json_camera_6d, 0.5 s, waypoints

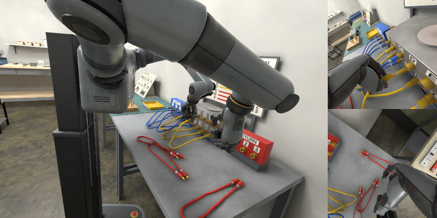R 167 81 525, -38 26 89, 14 97 -22, 30, tips 17 15 108, 27 78 109, 6 44 75, -13 40 67. L 162 58 952, 14 94 30, 47 20 -86, 8, tips 15 -32 124, 24 -58 125, 6 -55 125, -14 -43 56. Base. Camera 1279, 8 -95 -30
{"right": {"position": [0.167, 0.081, 0.525], "rotation": [0.916, -0.043, 0.399, 0.141, 0.966, -0.218], "gripper": 0.030, "thumb": [0.017, 0.015, 0.108], "index": [0.027, 0.078, 0.109], "middle": [0.006, 0.044, 0.075], "ring": [-0.013, 0.040, 0.067]}, "left": {"position": [0.162, 0.058, 0.952], "rotation": [0.873, -0.262, 0.411, 0.466, 0.199, -0.862], "gripper": 0.008, "thumb": [0.015, -0.032, 0.124], "index": [0.024, -0.058, 0.125], "middle": [0.006, -0.055, 0.125], "ring": [-0.014, -0.043, 0.056]}, "base": [0.000, 0.000, 0.000]}

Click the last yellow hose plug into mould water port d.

{"right": {"position": [0.166, 0.081, 0.524], "rotation": [0.931, -0.035, 0.364, 0.106, 0.979, -0.176], "gripper": 0.030, "thumb": [0.017, 0.014, 0.108], "index": [0.027, 0.078, 0.108], "middle": [0.006, 0.044, 0.075], "ring": [-0.013, 0.040, 0.067]}, "left": {"position": [0.164, 0.062, 0.955], "rotation": [0.880, -0.242, 0.409, 0.458, 0.202, -0.866], "gripper": 0.000, "thumb": [0.021, -0.069, 0.108], "index": [0.023, -0.039, 0.117], "middle": [0.006, -0.037, 0.116], "ring": [-0.013, -0.043, 0.057]}, "base": [0.000, 0.000, 0.000]}
